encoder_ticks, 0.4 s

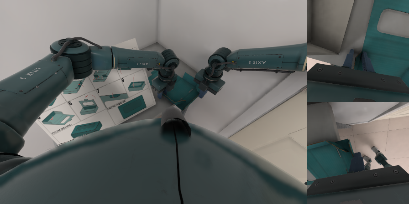R joints 91 32 -120 87 -87 61 95, 487 -176 835, 0 -1 -100, -64 -77 1, 0. L joints 75 7 -101 69 -100 77 114, 483 11 814, -2 6 -100, 75 -66 -5, 25. Torso joints 420. Base. Head 7 57. Camera 97 9 1335, 54 7 -84, 12 -99 0
3083,2409,681,3043,1053,2741,3126,0,2903,2132,899,2837,908,2919,3341,25,420,0,0,2048,2127,2696

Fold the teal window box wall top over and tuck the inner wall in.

3085,2351,710,2975,1089,2775,3107,0,2893,2122,893,2819,905,2914,3336,22,419,0,0,2048,2127,2696
